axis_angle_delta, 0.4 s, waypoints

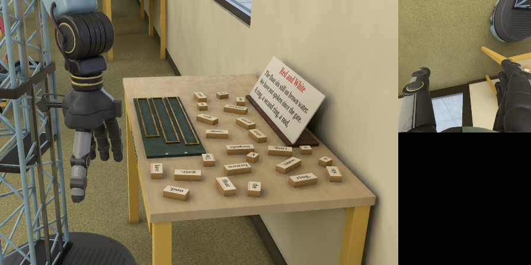R 346 -652 265, 0 0 -100, 0 100 0, 152, tips 0 -92 176, 30 90 178, 0 90 178, -30 90 178. Base. Camera 661 -1609 754, -9 92 -38, 99 11 2

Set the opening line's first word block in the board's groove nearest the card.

position: 0.0 0.0 0.0; rotation: -0.62 -0.78 -0.06 0.1
base: 0.0 0.0 12.4
